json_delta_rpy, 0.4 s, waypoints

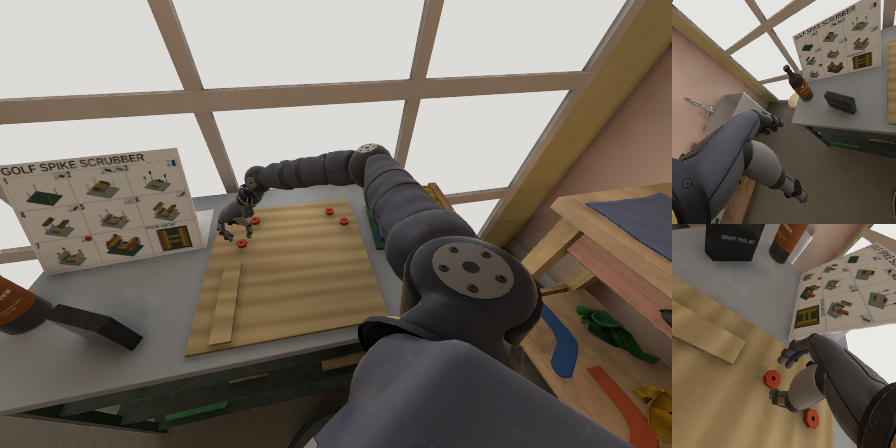R 651 -268 66, 0 0 -100, 73 68 0, 41, tips 15 19 124, 24 75 125, 6 75 125, -10 40 66, -21 39 59. L 402 304 462, 0 0 -100, -100 0 0, 96, tips 15 12 123, 21 -106 124, 4 -106 125, -13 -107 122, -28 -104 102. Base. Head -52 44. Camera 101 -64 606, 44 -57 -70, -79 -61 0

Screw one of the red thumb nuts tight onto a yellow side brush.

{"right": {"position": {"x": 3.6, "y": 3.9, "z": -11.2}, "rotation": {"roll": 0.0, "pitch": -0.3, "yaw": -0.1}, "thumb": {"thumb_x": 0.0, "thumb_y": -0.3, "thumb_z": 0.0}, "ring": {"ring_x": 0.0, "ring_y": 0.0, "ring_z": 0.3}, "little": {"little_x": -0.5, "little_y": -0.1, "little_z": -0.6}}, "left": {"position": {"x": -0.9, "y": -1.5, "z": 0.1}}}
